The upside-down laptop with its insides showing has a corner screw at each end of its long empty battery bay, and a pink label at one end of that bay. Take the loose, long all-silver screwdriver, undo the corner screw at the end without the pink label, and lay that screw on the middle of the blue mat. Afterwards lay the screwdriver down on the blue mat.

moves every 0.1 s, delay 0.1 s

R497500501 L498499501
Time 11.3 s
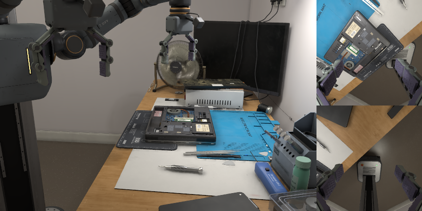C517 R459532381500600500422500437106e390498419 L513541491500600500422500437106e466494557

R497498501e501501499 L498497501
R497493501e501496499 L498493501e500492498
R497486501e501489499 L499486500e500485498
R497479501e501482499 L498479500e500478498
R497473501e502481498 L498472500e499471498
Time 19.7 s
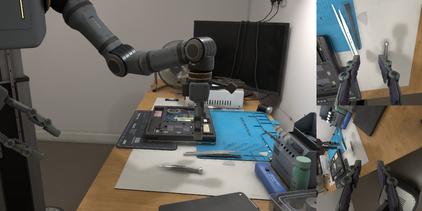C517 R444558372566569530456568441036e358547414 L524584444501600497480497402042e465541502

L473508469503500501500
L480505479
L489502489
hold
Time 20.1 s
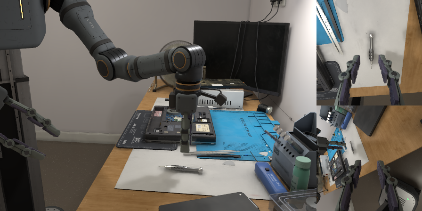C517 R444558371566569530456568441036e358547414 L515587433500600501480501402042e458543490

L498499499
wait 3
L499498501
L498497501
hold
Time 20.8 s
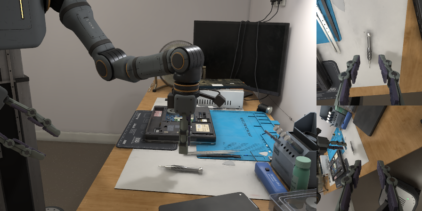C517 R444558371566569530456568441036e358547414 L514587433500600500480500402042e458543490

L498498501
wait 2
L499502501
L499507501
L500514501
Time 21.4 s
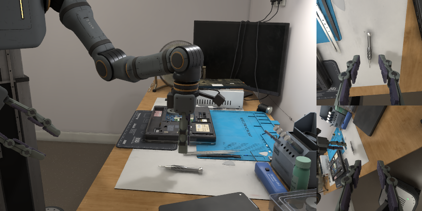C517 R444558371566569530456568441036e358547414 L514587433500600500480500402042e457543490

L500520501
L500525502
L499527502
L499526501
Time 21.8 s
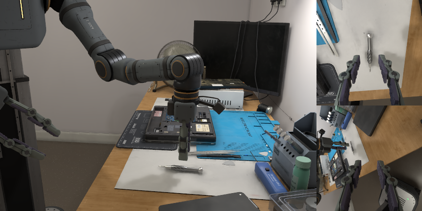C517 R444558371566569530456568441036e358547414 L514594433500600500480500402042e457544490

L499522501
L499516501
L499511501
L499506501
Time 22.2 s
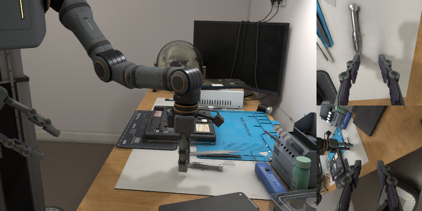C517 R444558371566569530456568441036e358547414 L514602433500600500480500402042e456544490

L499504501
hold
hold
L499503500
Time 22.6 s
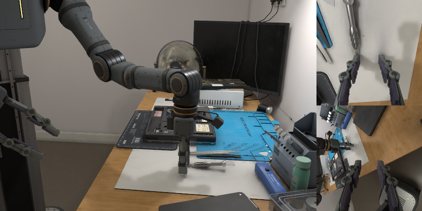C517 R443558372566569530456568441036e358547414 L514602433501600501480501402042e456544490

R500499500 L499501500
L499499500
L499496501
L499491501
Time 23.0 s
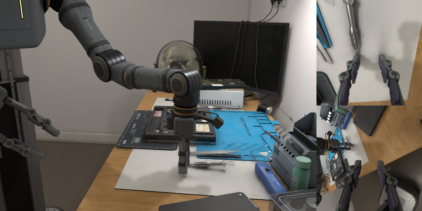C517 R444558371566569530456568441036e358547414 L514602433500600501480501402042e456544490

L501486502
L505483502
L511483504
L521486506500499500500
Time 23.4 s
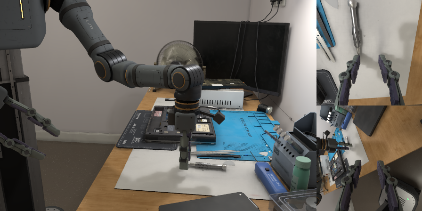C517 R443558371566569530456568441036e358547414 L516598434500600500480500402042e457543490

L529490508
L533494509500498500500
L531496510
L525497508
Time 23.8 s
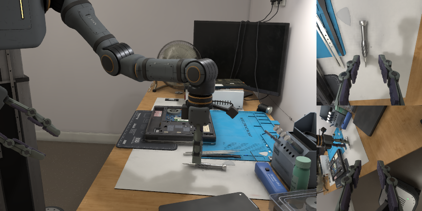C517 R444558371566569530456568441036e358547414 L526596436500600500481500402042e464536489

L517498506
L509498503
hold
hold
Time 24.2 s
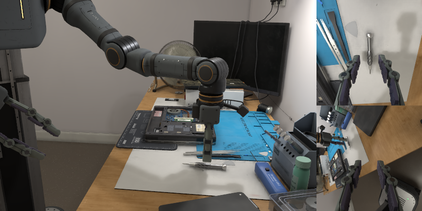C517 R444558371566569530456568441036e358547414 L531595437500600500482500402042e467532488

hold
L499500501500499500500
L499503501
L500507501
L500510500
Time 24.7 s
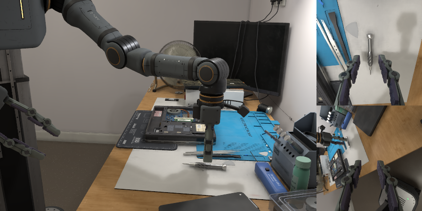C517 R444558371566569530456568441036e358547414 L532596438500600500482500402042e467532487

L499512500
L498513501500500499500
L498512501
L499509501
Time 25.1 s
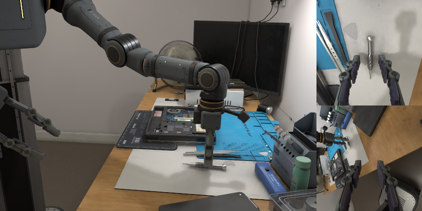C517 R444558371566569530456568441036e358547414 L532601438500600500482500402042e467531486

L499506500
hold
L498500500
hold
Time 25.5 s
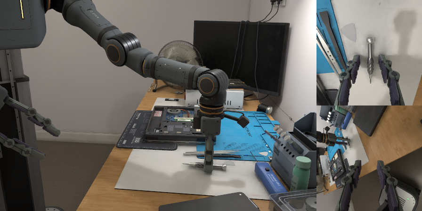C517 R444558371566569530456568441036e358547414 L532603437500600500482500402042e468530485

hold
hold
hold
L497498502
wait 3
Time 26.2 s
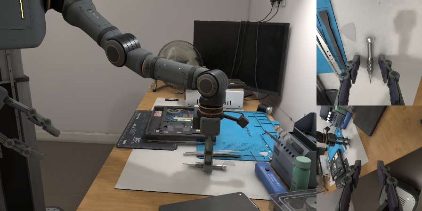C517 R444558371566569530456568441036e358547414 L532603437500600500482501402042e467530486

hold
L498500501
L498501501
hold
hold
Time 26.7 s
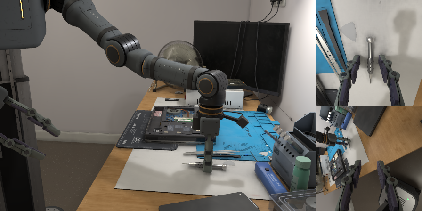C517 R444558371566569530456568441036e358547414 L532604438500600500482500402042e467530486

hold
L498498501500500500460
L498497501500500500460
L498497501500500500460
L499498501500500500463
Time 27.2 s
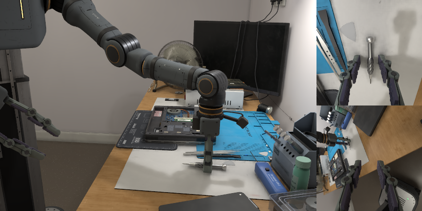C517 R444558371566569530456568441036e358547414 L532604438500600500482500402032e467530486

hold
hold
L498498501
hold
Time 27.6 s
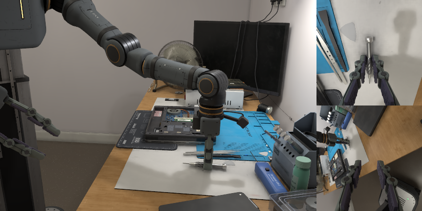C517 R444558371566569530456568441036e358547414 L532604438500600500482500402013e467530485

hold
hold
L498492501
R499500501501500499500 L498485501
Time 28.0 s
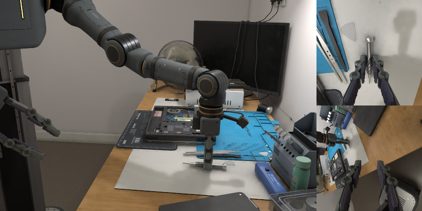C517 R444558371566569530456568441036e358547414 L532603438500600500482500402013e467530486

L497475499499500500500
R498500501 L494467497498501500500
L488461491496503501500
R498499501500501500500 L480460485494506502500
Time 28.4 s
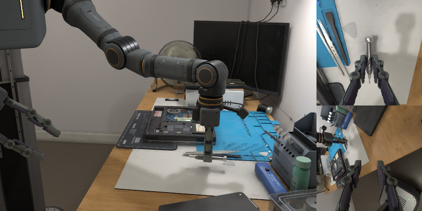C517 R444558372566568531457569442037e358547414 L530594436500600498481498402013e466534488

L470466475491509503500
L462473467488512503500
L455479461486514504500
L451483457484515505500
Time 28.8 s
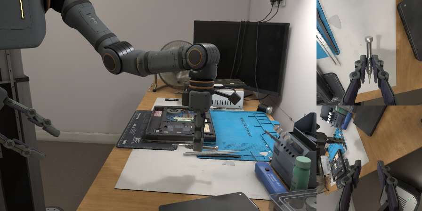C517 R444558372566568531456569442036e358548414 L520584426497599486470486406013e462538489

L450484456483516505500
L450485454483516505500
L450485455483516505500
L450485454483516504500
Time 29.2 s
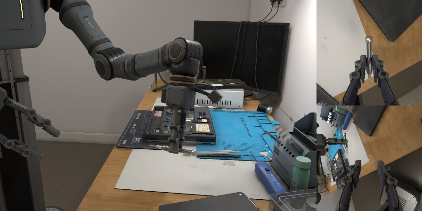C517 R443558372566568531456569442036e358548414 L505580413489595471456469415013e457542488

L449485455483516504500
L449485455483516504500
L449484456483516505500
R500500501 L449484456483516505500
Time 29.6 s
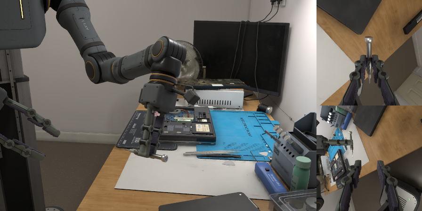C517 R443558372567568530456569442036e358548414 L487575396476586455443451435013e449544482

R503504503 L450484456483515505500
R508508505 L451485457483515504500
R514515508 L456486461484514504500
R520520510 L462487467486512503500
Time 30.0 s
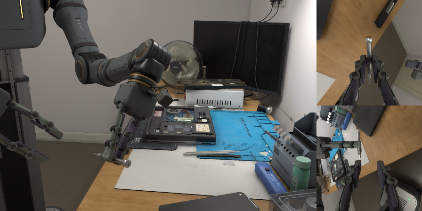C517 R445560372567568531456569442036e358548415 L472570383465577446436438454013e444544477

R522523512 L471490476490509503500
R522522511 L480493483493506502500
R517517509 L488495491
R512512507
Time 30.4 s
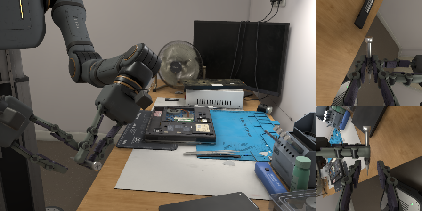C517 R453569376566568531456569442036e363548419 L463567374456569442434432468013e440542472

R506506504
hold
hold
hold
hold
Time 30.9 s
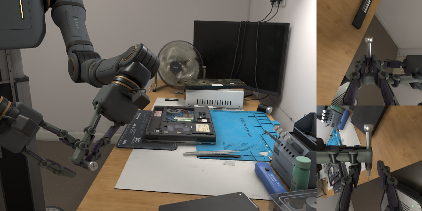C517 R455570377567568531456569442036e364547420 L462567374456568442434431469013e440542472

R500499501
L501500501
hold
R500498501
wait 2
R499499501
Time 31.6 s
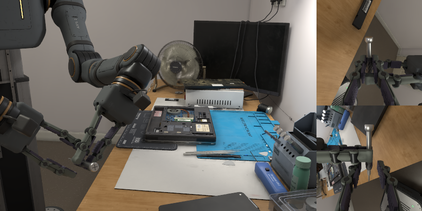C517 R455570377567568531456569442036e365547420 L463568374456568442434431469013e440542472

hold
R499499501500500500464
hold
hold
hold
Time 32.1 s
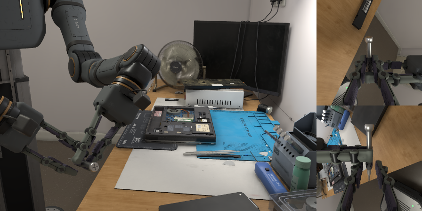C517 R455570377566568531456569442016e365547420 L463568374456568442434431469013e440542472

hold
hold
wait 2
L499499501500500500519
hold
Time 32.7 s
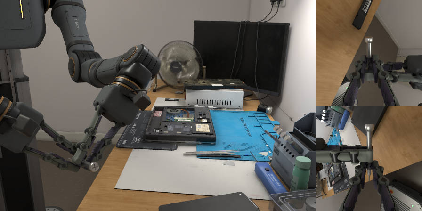C517 R455570377567568531456569442013e365547420 L463568374456568442434431469013e440542472

hold
hold
hold
hold
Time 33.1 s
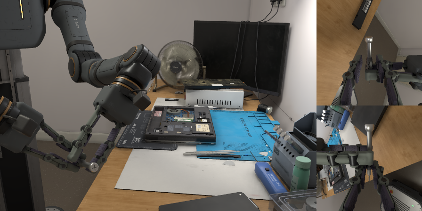C517 R455570377566568531456569442013e365547420 L463568374456568442434431469032e440542472

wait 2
R499499501495495497500 L500497502
R499499501489489495500 L501496504
R499499501482481491500 L502494506
R499499501476475489500 L502494508
